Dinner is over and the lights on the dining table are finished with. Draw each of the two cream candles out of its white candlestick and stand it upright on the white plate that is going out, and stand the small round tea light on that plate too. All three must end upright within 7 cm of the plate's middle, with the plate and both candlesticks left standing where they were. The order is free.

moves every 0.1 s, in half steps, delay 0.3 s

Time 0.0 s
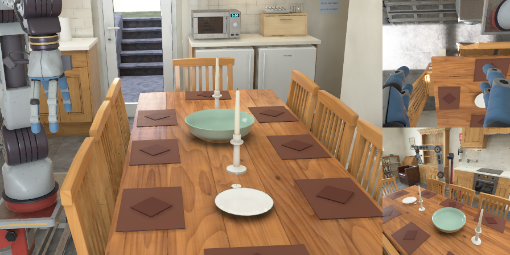C519 R421575493500600500495500600126t518426647i518574647m482574647r482426647e372518574

hold
B500503500
B500512500
B500525500
B500538500
B500548500
B500556500
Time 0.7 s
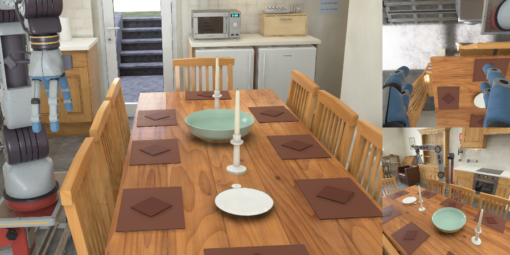C519 R421575498500600500495500600126t518426647i518574647m482574647r482426647e372518579

B500562500
B500565500
B500565500
B500563500
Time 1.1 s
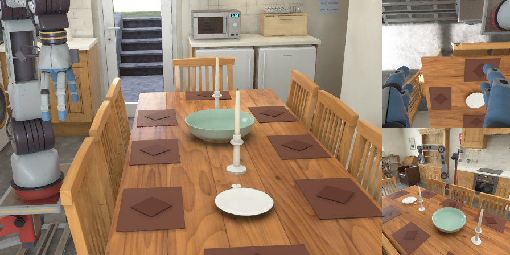C519 R420575521500600500495500600126t518426647i518574647m482574647r482426647e371518602

B501559500
B501552499
B500543499
B499533500
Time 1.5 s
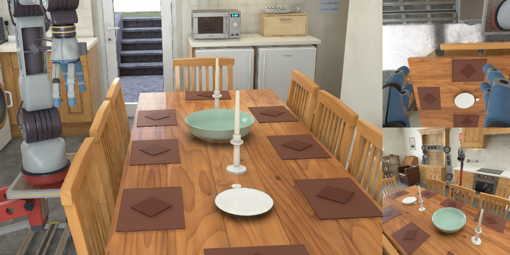C519 R419575548500600500495500600126t518426647i518574647m482574647r482426647e370518629

B500521501
hold
hold
hold
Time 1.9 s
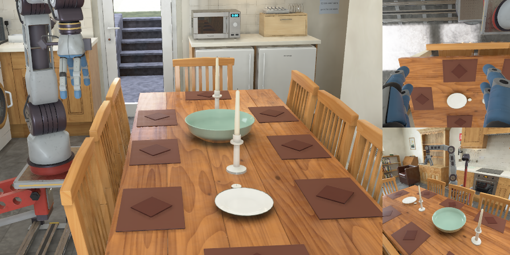C519 R418574563500600500495500600126t518426647i518574647m482574647r482426647e369518644

hold
hold
hold
R513510506500504500500t500503500i500497500m500497500r500503500
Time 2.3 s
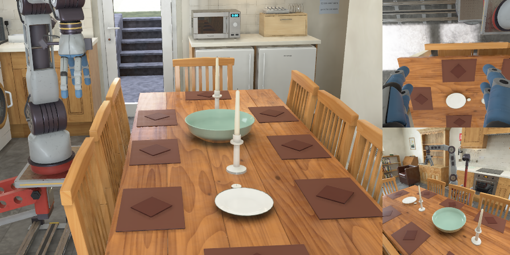C519 R418575563500600500495500600126t518426647i518574647m482574647r482426647e369518644

R529522515500508500500t500507500i500493500m500493500r500507500
R552538526500514500500t500510500i500490500m500490500r500510500
R569550533500520500500t500511500i500490500m500490500r500510500
R585562539500524500500t500509500i500490500m500490500r500510500
R591566544500526500500t500507500i500489500m500489500r500511500
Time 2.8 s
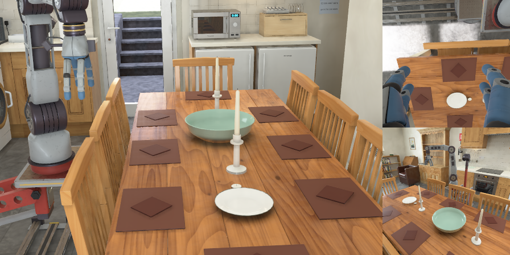C519 R422578565500600500499500600122t518431647i518569647m482569647r482431647e370518644

R596568548500528500500t500505500i500489500m500489500r500511500
R597570547500530497500t500505500i500489500m500489500r500511500
R597570547500532497500t500506500i500489500m500489500r500511500
R595570545501532498500t500507500i500489500m500489500r500511500
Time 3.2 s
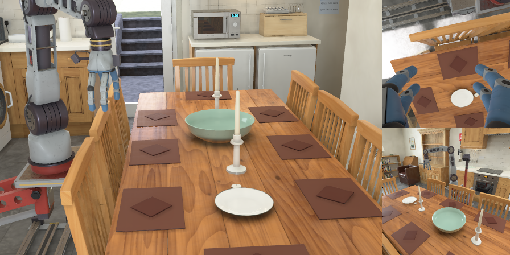C519 R441591574499600500517500599097t518442647i518556647m482556647r482444647e376519641

R597570547501534498500t500508500i500489500m500489500r500511500
R597570547500534497500t500508500i500496500m500496500r500504500
R597570547500534497500t500509500i500495500m500495500r500505500
R595570545501536498500t500509500i500496500m500496500r500504500
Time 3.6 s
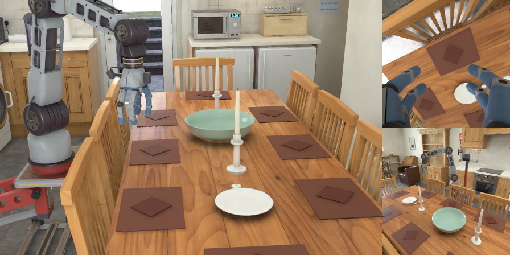C519 R461606584499600500540500592077t518450647i518543647m482543647r482457647e388521637

R595570545500538500500t500500499i500498500m500498500r500502500
R598570545498538499500t500507499i500485497m500485497r500515497
R597572547500538497500t500502500i500499500m500499500r500501500
R595572545501540498500i500496499m500496499r500504499
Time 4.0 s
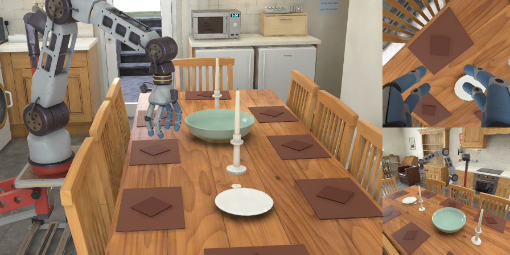C519 R482621594500600500562500578061t518460647i518537647m482537647r482463647e405527634

R594574544501540498500t500501500i500506501m500506501r500494501
R594574544500540497500
R594576544500540497500
R592578543500540497500
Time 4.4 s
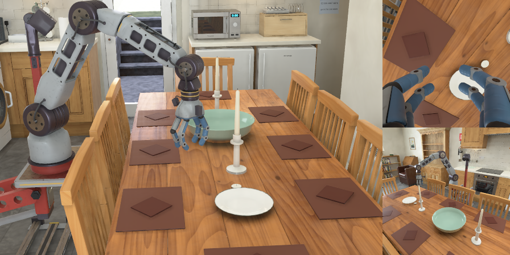C519 R503637604499600500582501557053t518463647i518532646m482532646r482468646e423538633

R588582542500540500500
R584584541500540500500
R573584534500534497500
R554576526500524497500
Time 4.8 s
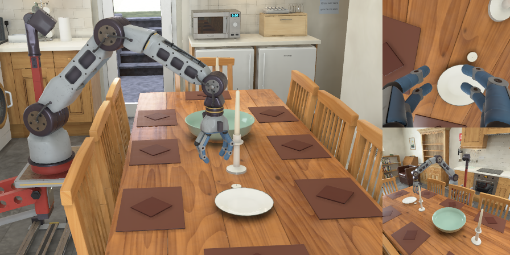C519 R523653613500600500595500530056t518464646i518535647m482535647r482465647e441553635

R531562513500514497500
R512544505
R500520500
R500508500
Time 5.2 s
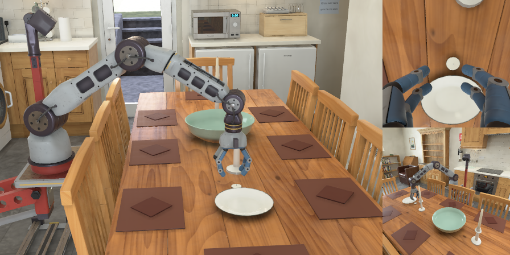C519 R536670620499600500600501509056t518464646i518536647m482536647r482464647e453568636

hold
hold
hold
hold
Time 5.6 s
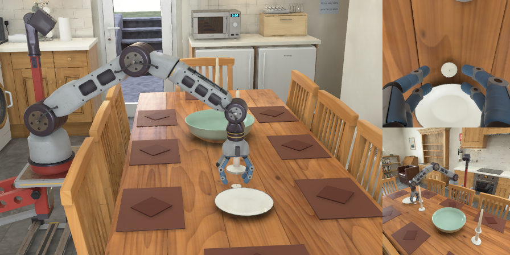C519 R537675620500600500600500508056t518464646i518536647m482536647r482464647e454569636

hold
R500500497
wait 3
R505516510t500503500i500496500m500496500r500504500
R510534516500498500500t500505500i500495500m500495500r500505500
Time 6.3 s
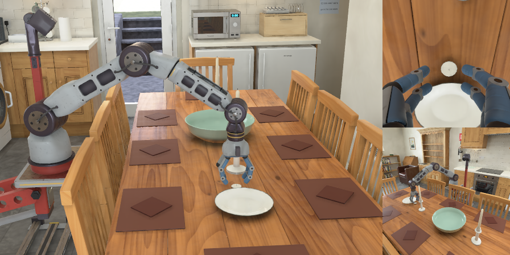C519 R537675620500600500600500508056t518464646i518536647m482536647r482464647e454569636

R509542513i500495500m500495500r500505500
R503534505t500505500i500495500m500495500r500505500
R502520501t500505500i500495500m500495500r500505500
Ri500495500m500495500r500505500
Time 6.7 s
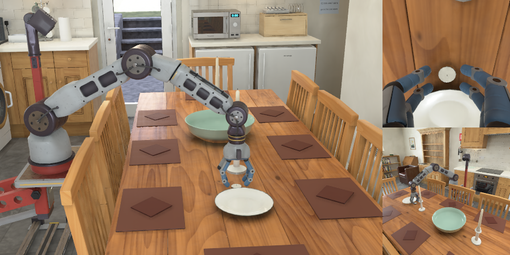C519 R538680622500600500600500508048t518468646i518532647m482532647r482468647e456573637

Rt500505500i500495500m500495500r500505500
Rt500505500i500495500m500495500r500505500
Ri500495500m500495500r500505500
Rt500504500i500495500m500495500r500505500
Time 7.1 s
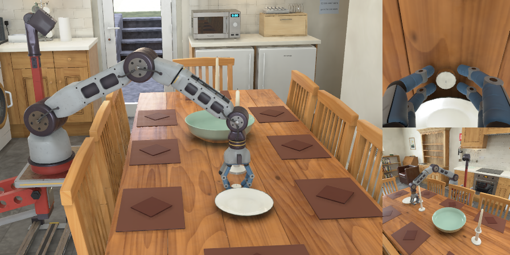C519 R538683622500600500600500508038t518473646i518526647m482526647r482474647e457574637

Rt500504500i500495500m500495500r500505500
Rt500504500i500495500m500495500r500505500
Rt500504500i500495500m500495500r500505500
Rt500504500i500495500m500495500r500505500
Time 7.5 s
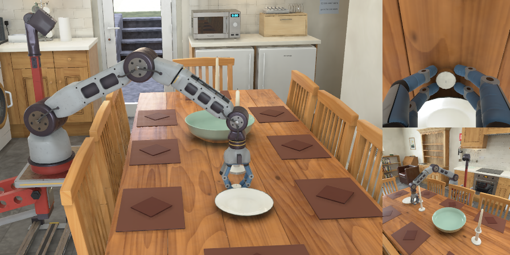C519 R538683622500600500600500508026t518478646i518521647m482521647r482479647e457574637

Rt500504500i500495500m500495500r500505500
Rt500499500i500499499m500499499r500502499
R500498500t500504498i500493497m500493497r500508497
R500484500t500508496i500486494m500487494r500514494
R500464497500502500500t500512496i500483493m500483493r500518493
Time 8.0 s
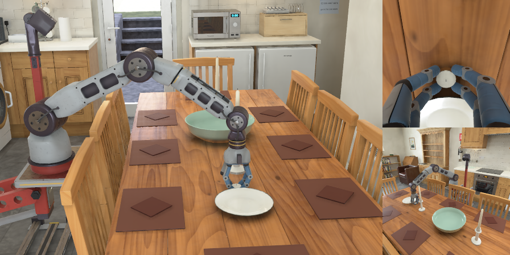C519 R539683622500600500600500508018t518482647i518517647m482517647r482483647e456574637

R500446484500516500500m500485494r500516493
R503440469500534500500m500488495r500514494
R506448447500556500500
R508464430502574501500
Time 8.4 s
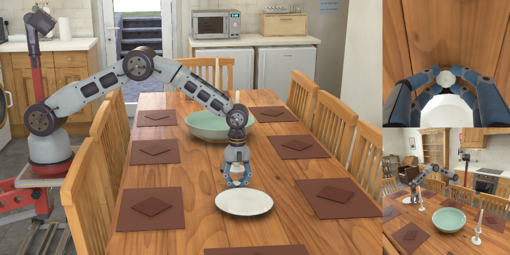C519 R538678622500600500600500507016t519483646i518516646m482513645r482486646e455571636

R508480420500586500500
R508492417500590500500
R507502424500582500500
R505510436500568500500
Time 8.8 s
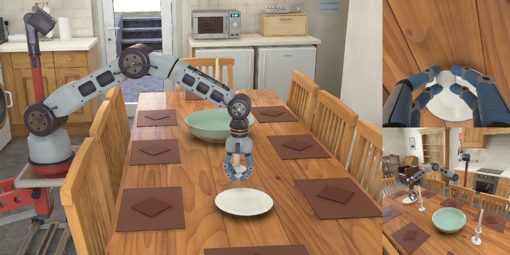C519 R540668610500600500593500462016t519484646i518516646m482513645r482486646e454572630

R504520456500546500500
R504524474500528500500
R502518489
R500506497497504500500
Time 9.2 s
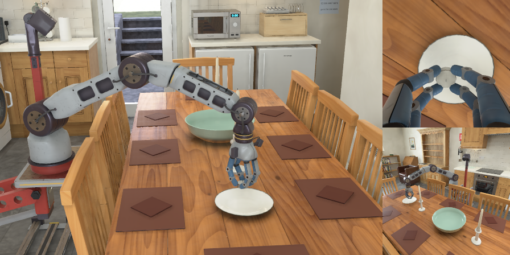C519 R541669595500600501559501419016t519484646i518516646m482513645r482486646e455579622

hold
hold
R505512504500498500500
R509526508
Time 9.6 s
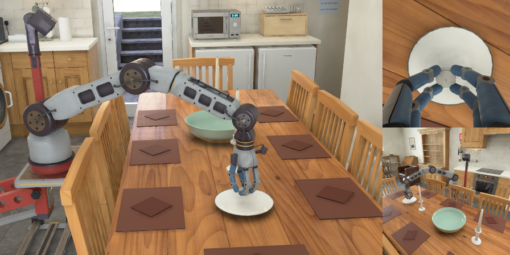C519 R541672592500600500551500414016t519484646i518516646m482513645r482486646e456580622

R511536512500498500500
R511536509
R506532505
R502520501m501488496
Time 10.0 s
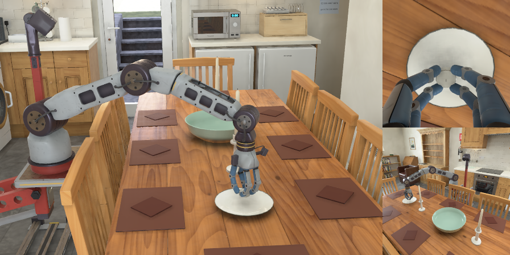C519 R542675594500600500552500415016t519484646i518516646m482513645r482486646e457584622

R500508500
R500504500
hold
hold
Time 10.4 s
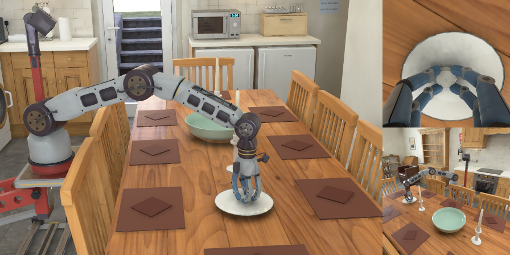C519 R544681595500600500552500415016t519484646i518516646m482514645r482486646e459586622

Rt500505498i500491497m500494498r500507498
Rt500499500i500499500m500499500r500501500
R500500500i500501500m500501500r500499500
hold
Rt500499500i500501500m500501500r500499500
Rm500501500
Rt500495500i500505500m500505500r500495500
Rt499490500i500510500m500512500r500489500
Rt499487500i500515499m500517500r500483499
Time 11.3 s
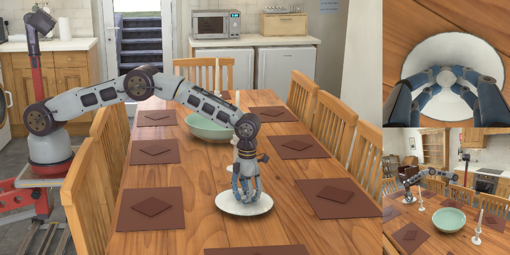C519 R544681595500600500552500415020t519482646i518518647m482516646r482484646e459586622

Rt499489500r500486500
Rt500494500i500507500r500492500
hold
Rm500501501
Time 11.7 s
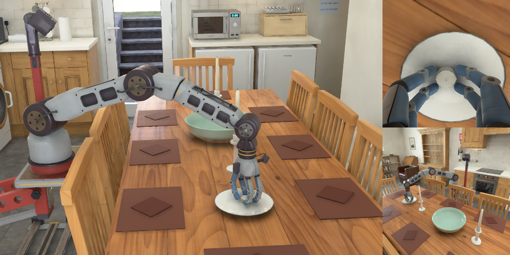C519 R544681595500600500552500415042t518471646i518529646m482528646r482472646e459586622

hold
R500498500
R500496500t500499501
R500486500
R500470500
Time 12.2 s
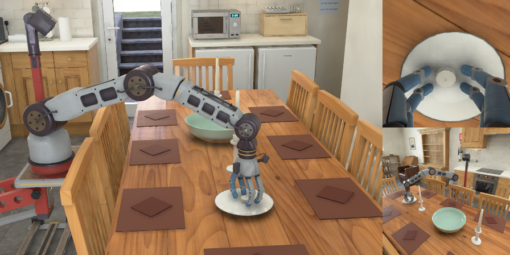C519 R544680595500600500552500415050t518467646i518533647m482534647r482467646e459586622

R495450509498502493500
R486432528496506483500
R479426548494510471500
R475436563493512459500
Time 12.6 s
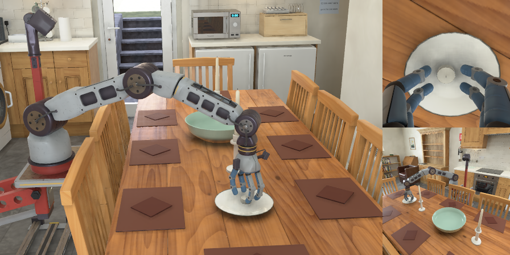C519 R543675595502600499552499415051t518467647i518533647m482533647r482467646e457581623

R468444570494514455500t500500499
R463448579496516449500
R462452584499516446500
R467460569502512454500
